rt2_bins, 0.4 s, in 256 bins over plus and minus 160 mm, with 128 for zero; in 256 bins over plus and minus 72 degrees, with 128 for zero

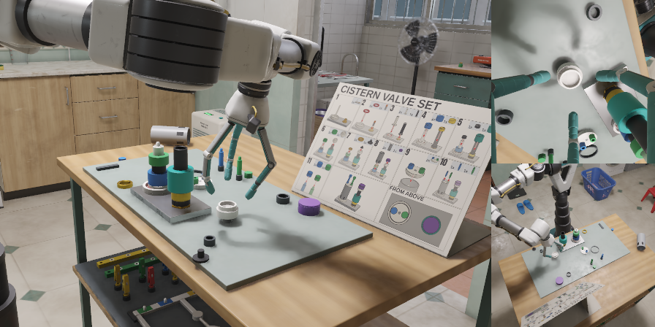R 415 -347 892, -4 23 -97, -39 89 23, 73, tips 0 -43 199, 37 21 199, -37 22 200. Base. Camera -203 -1025 1240, 66 68 -31, 72 -69 3

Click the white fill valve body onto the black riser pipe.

0 128 132 118 115 125 143 149 128 128 128 128 128 128 128 128 128 128 128 128
